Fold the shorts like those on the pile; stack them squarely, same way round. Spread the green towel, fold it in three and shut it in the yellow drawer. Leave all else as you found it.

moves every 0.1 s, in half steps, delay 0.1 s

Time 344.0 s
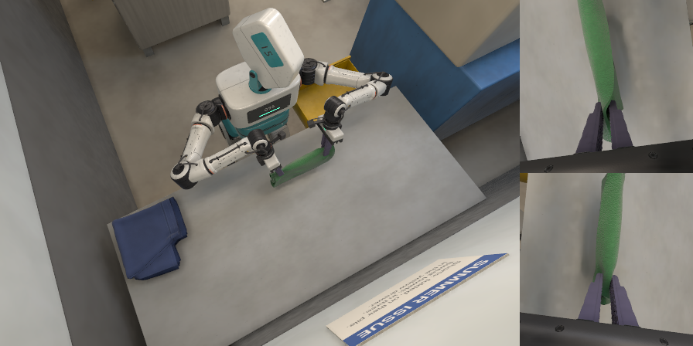C570 R517791359533593487537475411014e427748342 L567792381502596473463526589012e622753441

hold
hold
hold
hold
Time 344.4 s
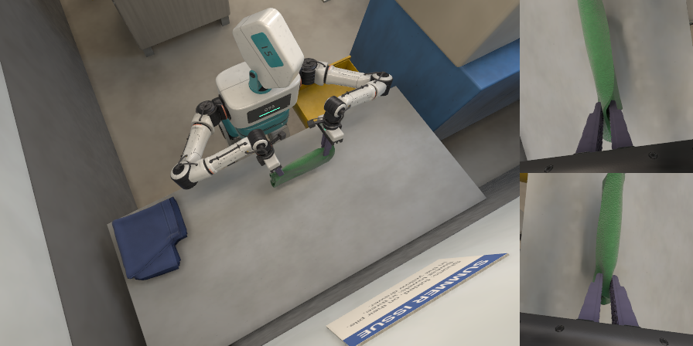C570 R517791359533594487537475411014e427748342 L567792381502596473463526589012e622753441

hold
hold
hold
hold
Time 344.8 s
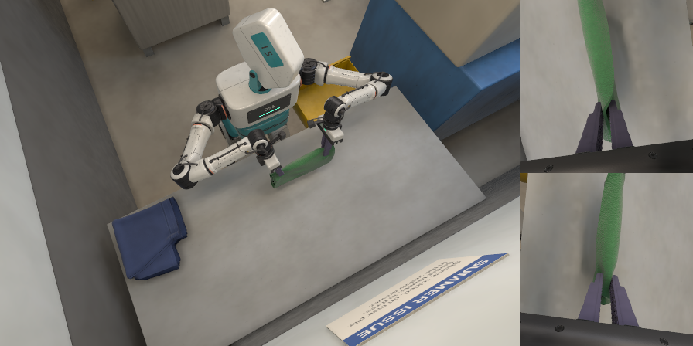C570 R517791359533594487537475411014e427748342 L567792381502596473463526589012e622753441

hold
B498500500
B492500500
B481500500
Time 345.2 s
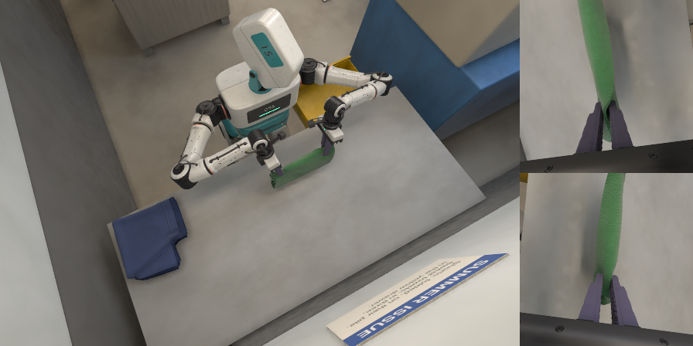C570 R517791359533594487537475411014e427748342 L566792381502596473463525589012e622753441

B469500500
B458500501
B449500501
B442500500
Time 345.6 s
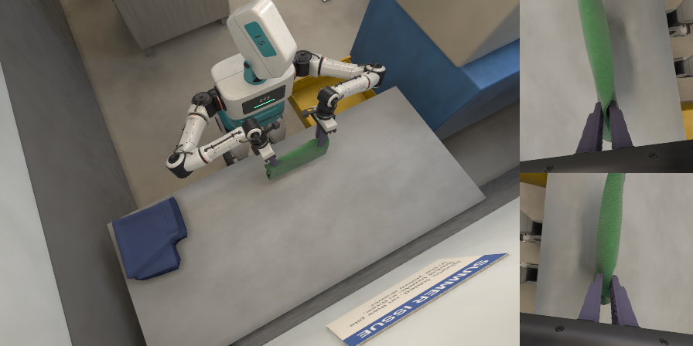C570 R512791370533594488537475411014e422748353 L561792392502596473463525589012e616753452

B438500500
B436500500
B435500501
B437500501
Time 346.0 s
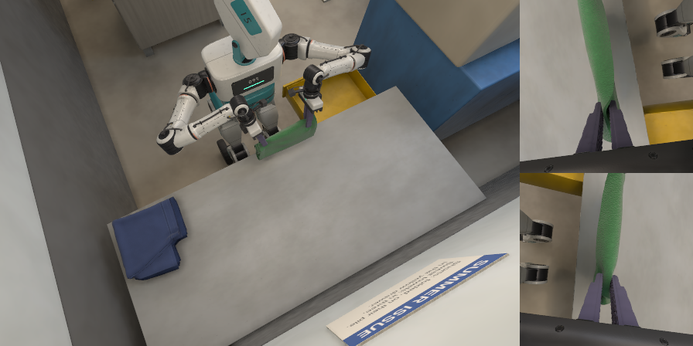C570 R499791397533594487537475411014e410748377 L548792419502596473463526589012e605753477

B441500500
B446500500
B454500500
B463500500
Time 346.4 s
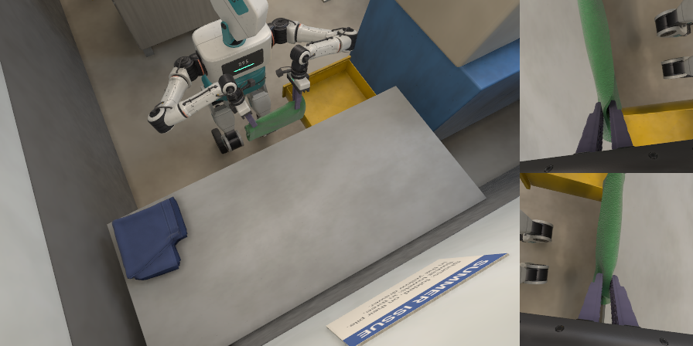C570 R488791420533593487537475411014e399748401 L537792443502596473462526589012e593753500

B474500500
B485500500
B495500502
B501500508
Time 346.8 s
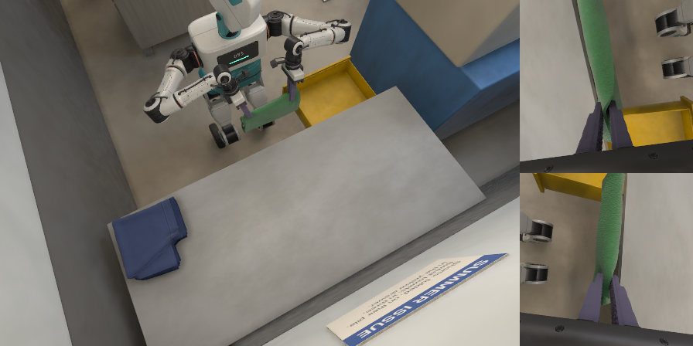C570 R483791429533593487537474411014e394748412 L533792452502596473462526589012e588753512

B504500519
B505500530
R502500501498498501500 L502500501 B506500541
L502500501 B507501550
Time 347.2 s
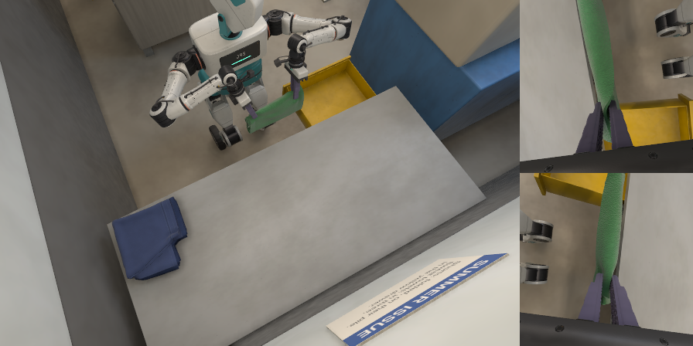C570 R489791429534593489542475413014e400748408 L537792454504596473458526587012e589753517

L502500501 B508501558
B509501565
R500498500 L501500502500498500500 B510500571
B511500575
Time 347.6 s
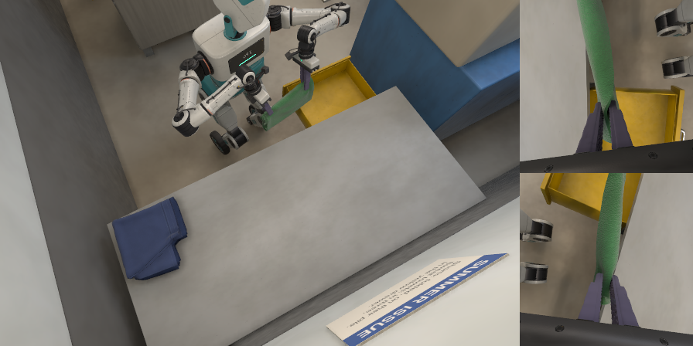C570 R510791434535593496559474423014e423748397 L552792468509596474442526577012e590753538

B511501577
R500500500 B511501578
B512501578
B512501575
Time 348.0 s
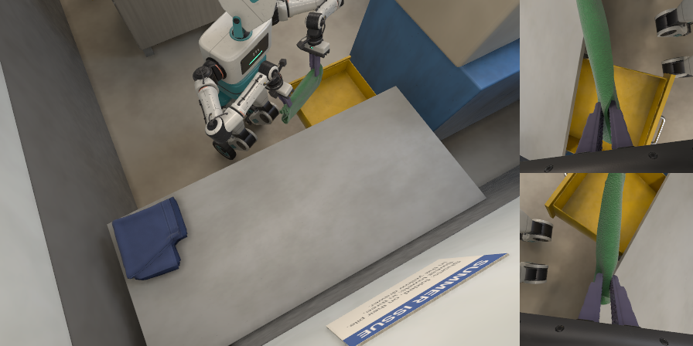C570 R532791445535594504575474439014e456748388 L565792488515596477425526561012e586753564

B511501571
B509501566
B508500559
B507500550
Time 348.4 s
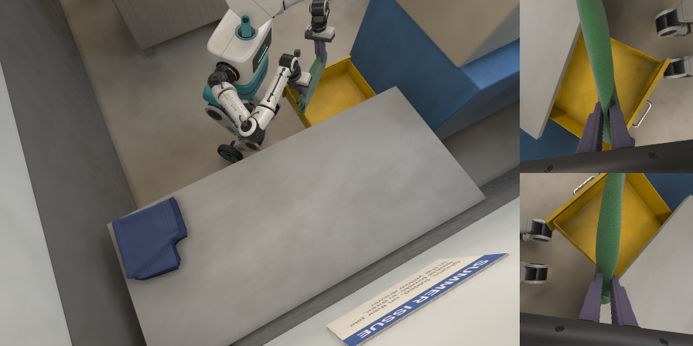C570 R550791459533594511586474457014e489748388 L573792508519596481414526544011e577753587

B506500541
B505500531
L500500500 B503500520
R499500496 L501500498 B501500509
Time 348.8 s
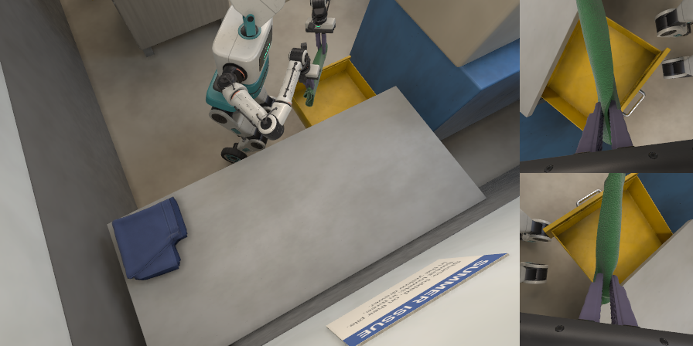C570 R558791468532593515591474467013e507748390 L575792519521596483409526534011e569753600

hold
L499498498
hold
hold
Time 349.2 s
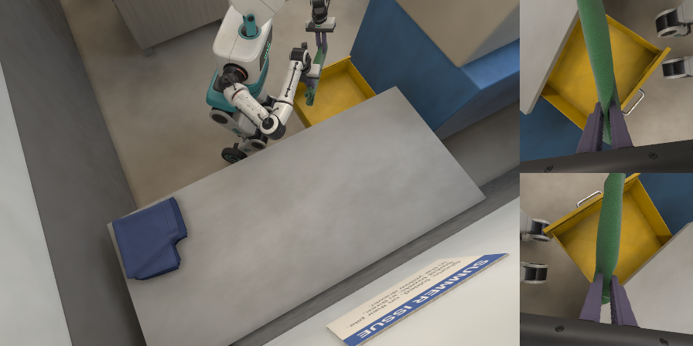C570 R558791468532593516591474468013e509748391 L575792520521596484409526533011e568753601

hold
hold
R502500499500502500500 L507500496500502500500
R506500498500506500500 L515502494500504500500
R509502495500510500500 L524502489502508499500
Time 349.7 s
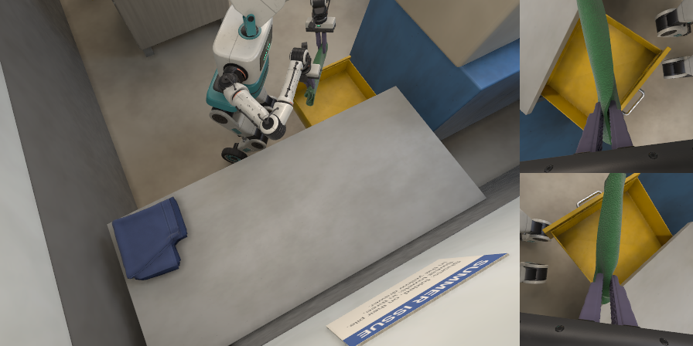C570 R558791468532593515591474467013e509748391 L575792519521596483409526534011e568753601

R511502495500512500500 L533502485502510499500
R513502494499514498500 L540502481500514500500
R515504494499516498500 L546502479499516498500
R517504493500518500500 L546502479501518498500
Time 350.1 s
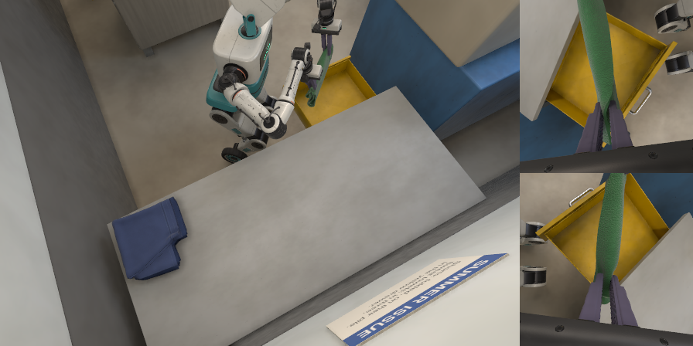C570 R560792467534593512588474459013e510748392 L582792516520597483412525541011e569754598

R517504493502520499500 L546504477501518498500
R517504493502518499500 L546506477501516498500
R517506495500518500500 L546506477501516498500
R517510495500518500500 L546508477501518498500
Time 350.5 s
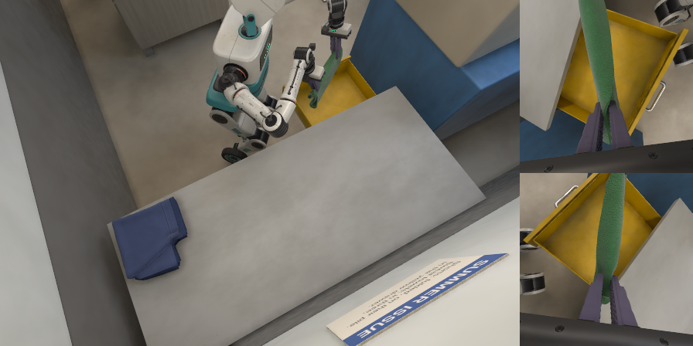C570 R564793466535593508581474448013e512747393 L592793512518597481418525552011e571756593

R518512497500518500500 L545512475501518498500
R518514497500518500500 L543514474501518496500
R518514497500518500500 L543514476501518498500
R518512497499518498500 L543512476501516498500e506502476
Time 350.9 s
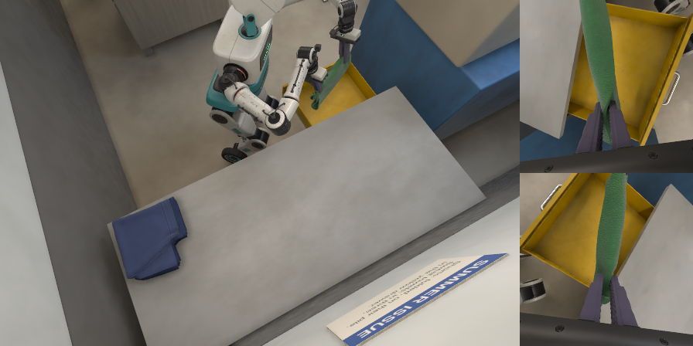C570 R568795465535593503573474437013e515747395 L602795506517597480426525563011e573757587

R518514497499518498500 L543512476501516498500e505498474
R518518497500516500500 L541516476501516496500e505502474
R518522497502516499500 L539522475499516498500
R518526499502516499500 L537528476499516498500
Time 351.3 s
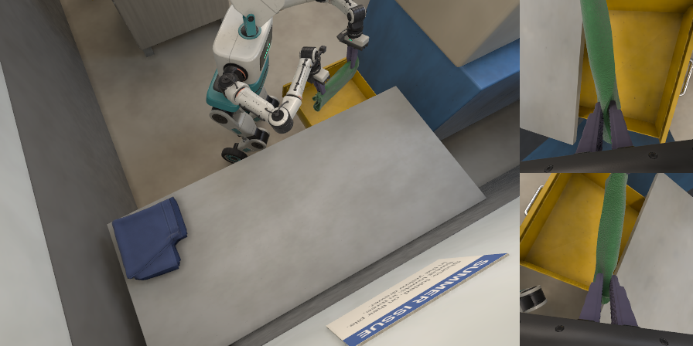C570 R572799465536593498565474428013e518748398 L612799501515597479435525571011e575758581

R516528500500516500500 L537528476501516496500
R518530499500516500500 L535530476501516496500
R518530499500516500500 L535530476501514498500
R516530500500514500500 L534532479501514498500
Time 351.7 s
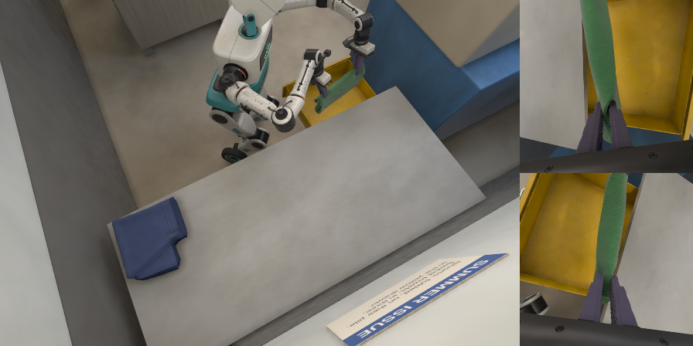C570 R576805464535593494556474421013e521750400 L620805496513597478444526579011e576760574

R515534500499512498500e511508511 L532534479501512498500
R512540499499510498500e508512506 L524540483499510498500
R512544497502508499500e504518501 L519544485499508498500
R509546495502506499500 L517546485499506498500
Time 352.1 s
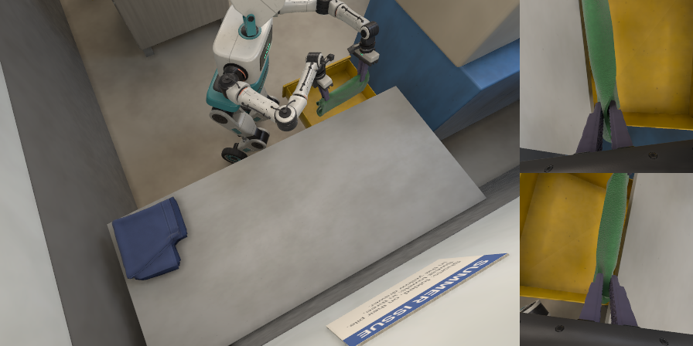C570 R579813464535593491548473416013e523753403 L626813491512597478451525583011e576763567

R509548495500506500500 L515546486501506498500
R508548498500506500500 L512548491
R504548499 L507550494499504498500
R500544500 L504546499
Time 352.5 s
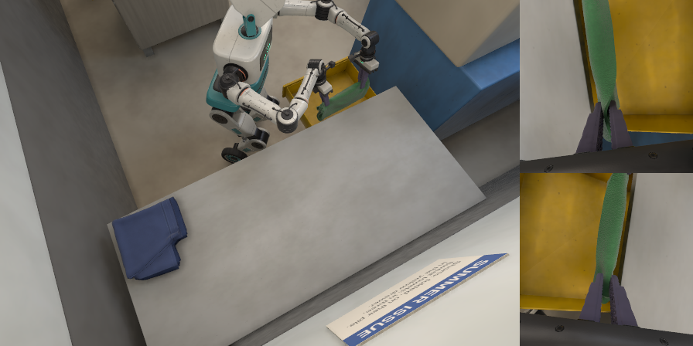C570 R582823464534593490545474414013e525758403 L629823488512597477454525585011e576768563

R500538500 L502540499
R500530500 L500530500
R500522500 L500520500
Le501496502
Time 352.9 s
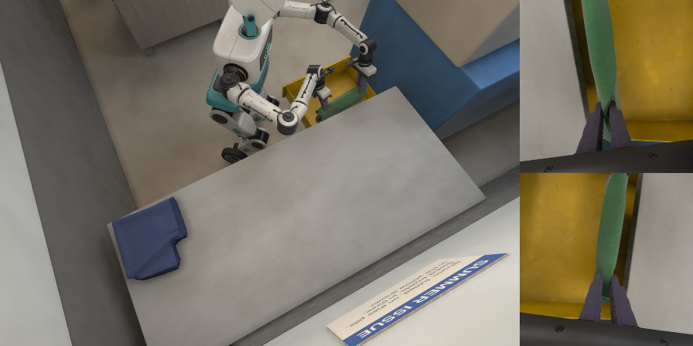C570 R582832463535593490544474414013e525763403 L630832488512597477455526586011e576773563

hold
L500498500
hold
hold
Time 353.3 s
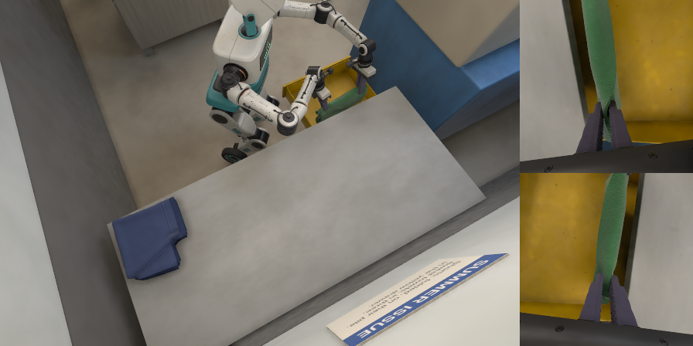C570 R582833464535593490544474414013e525764404 L630833488512597477455526586011e576772563

L500500500
hold
hold
hold
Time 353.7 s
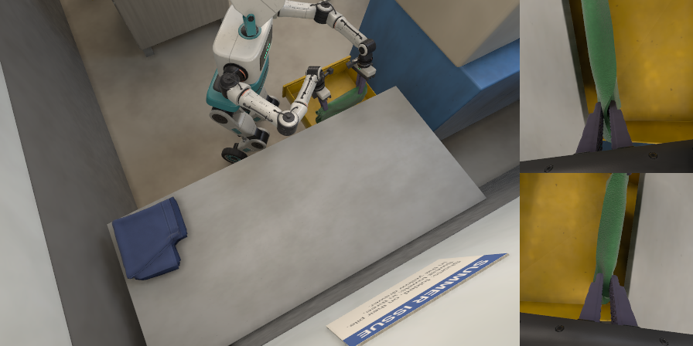C570 R582833464535593490544474414013e525764403 L630833488512597477455526586011e576772563

hold
hold
R500502500 L500500500502502499500
R498506501502502501500 L501506502
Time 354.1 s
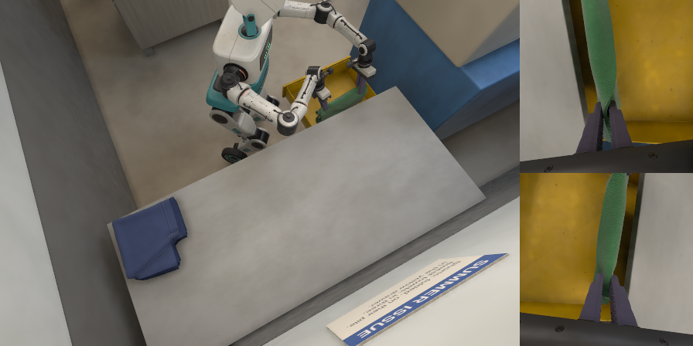C570 R582833464535593490544474414013e525764403 L630833488512597477455526586011e576772563

R497512503 L499512502502502499500
R497518505504502501500 L498520507504502501500
R496526507505500503500 L496526509508502500500
R492530510508500506500 L493530512513500501500
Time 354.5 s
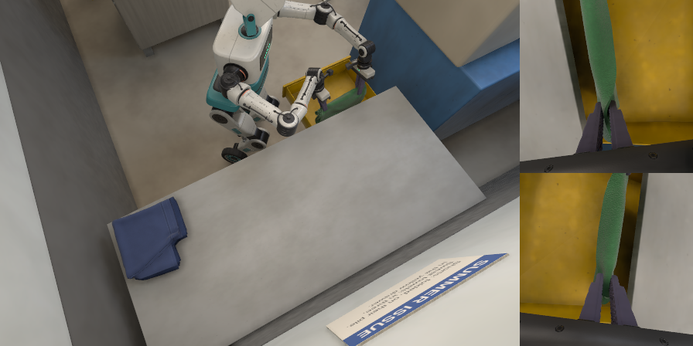C570 R581836464534594492544477413013e525765403 L629837489511597479456523587011e576773563

R490530517512502507500 L490530517515500502500
R488528524516502506500 L488528524518500504500
R485526529517500508500 L487526528520500505500
R483526529517500510500 L486524531520500505500
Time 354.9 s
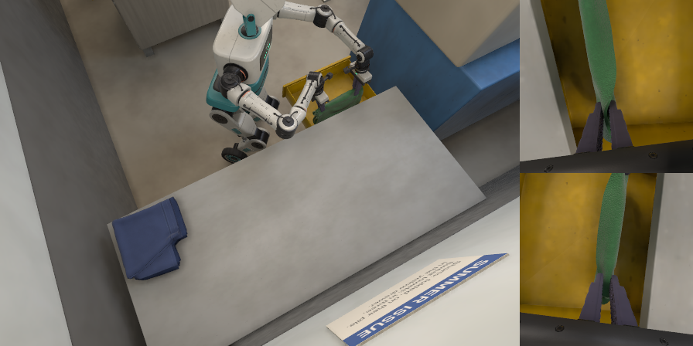C570 R579843469529596500545487411013e524770403 L627843493509599490456513589011e576775560

R485524529519500509500 L484524531520500505500
R484524531519500507500e495516497 L484524533519500503500
R484522531517500508500 L484524533519500503500
R482520534515500508500 L484522533519500503500
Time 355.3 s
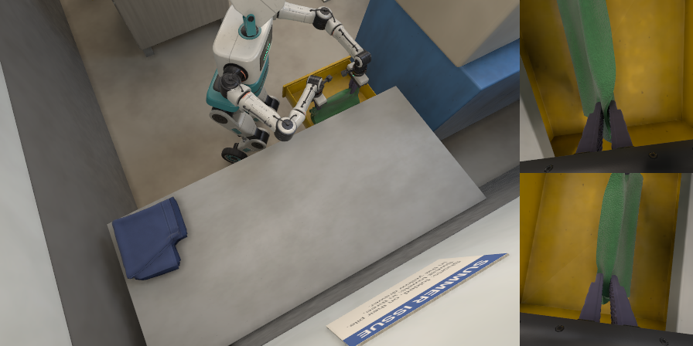C570 R575848475523597512545501411013e523774402 L624848500506600504455499590011e575776558

R484518533515500508500 L484520533519500503500
R482520534517500508500 L484518533518500504500
R482520532517500508500 L482518534518500504500
R482516532517500508500 L482516534518500506500
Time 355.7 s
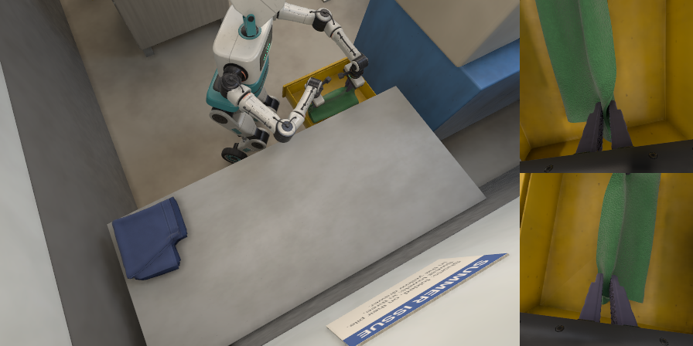C570 R572853483517596523544514412013e523779403 L620853507504598517456486589011e575777557

R482512534517500508500 L482514534518500506500
R484510533514500507500 L484512533518500506500
R485508529514500507500 L487508528516502504500
R487506522512500505500 L489506522511500503500
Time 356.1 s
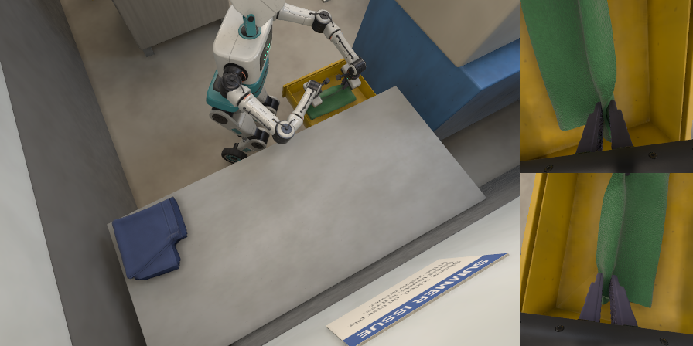C570 R568855490512593534543526414013e522784403 L616856514500596529457474586011e574779556

R493506512507500504500 L492504517509500504500
R496502507 L496502509
L499502502
hold
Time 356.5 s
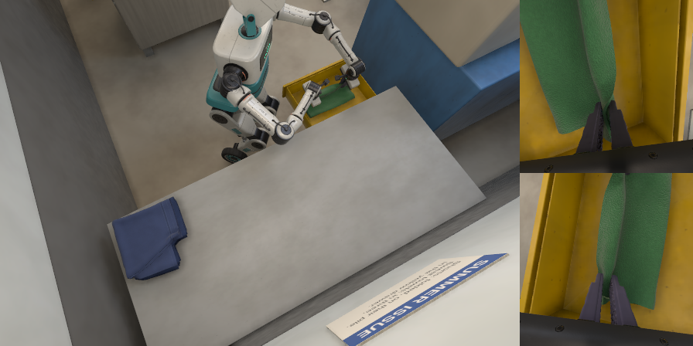C570 R567856492509592538543531415013e521786403 L615856517498594534457469585011e574779555

hold
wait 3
R500504500 L502502499
R501508498 L502506499500500500500
R501512496500498500500 L501510498498498501500e499498498
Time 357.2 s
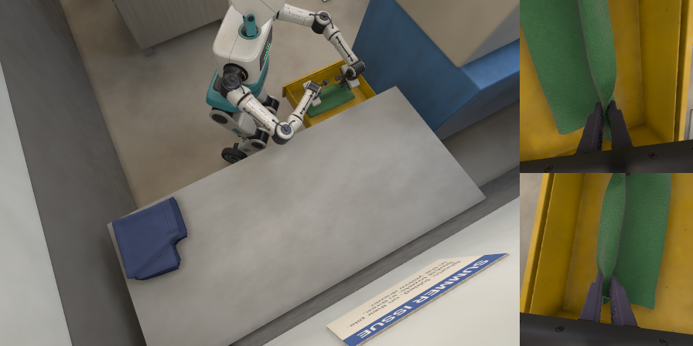C570 R567857492509592538543531415013e521786403 L615857517498594534457469585011e574780555

R501514496499498498500 L503512497
R503516495497500497500 L505514495496498499500
R502516493493500496500 L504516493492498500500
R502516493491500496500 L504516493487498499500
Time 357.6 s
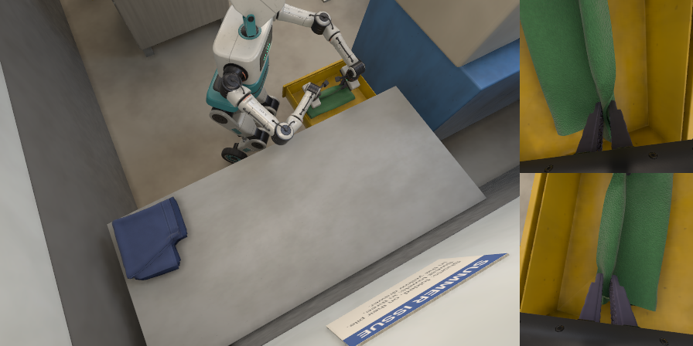C570 R567860491511593536544528415013e521787403 L616860516498595530456472585011e574780555

R504514493488500495500 L504514493485500498500
R504512493486500493500 L503514495483500498500
R502510493483500492500 L503514495483498498500
R501510496483500492500 L503512497482498496500
